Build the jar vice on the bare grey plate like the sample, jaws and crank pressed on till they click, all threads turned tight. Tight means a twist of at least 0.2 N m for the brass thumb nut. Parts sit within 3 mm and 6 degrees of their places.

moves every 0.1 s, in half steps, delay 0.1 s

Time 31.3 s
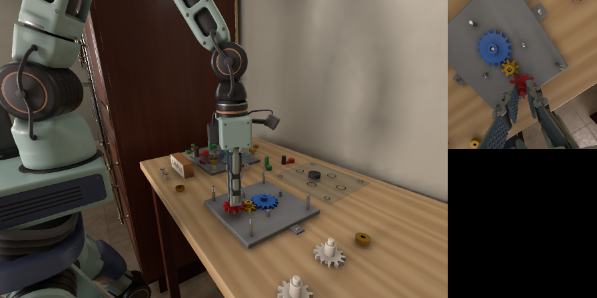C519 R505565367501600500514500401017e453424370

R502510500
R502510500
R500510500
R498510500
R500510500
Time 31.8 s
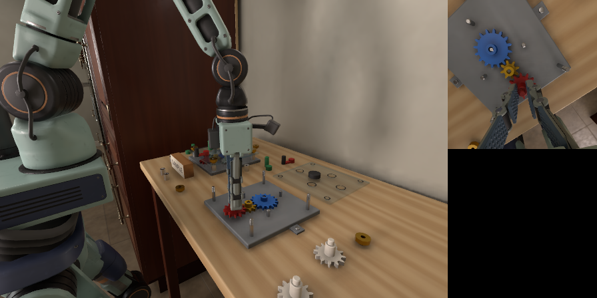C519 R505568367501600500514500401017e455425370

R502510500
R500508500
hold
hold
R500502500500502500513
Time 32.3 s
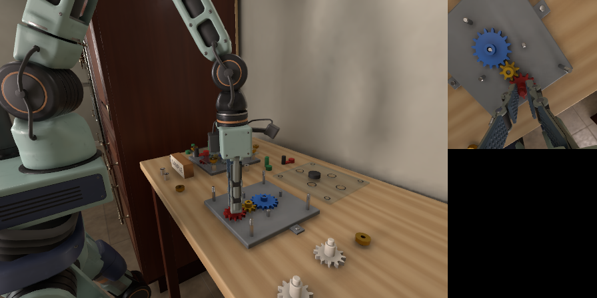C519 R505570367501600500514500401017e457426370

hold
R500500500500500500500
hold
hold
hold
R500484500
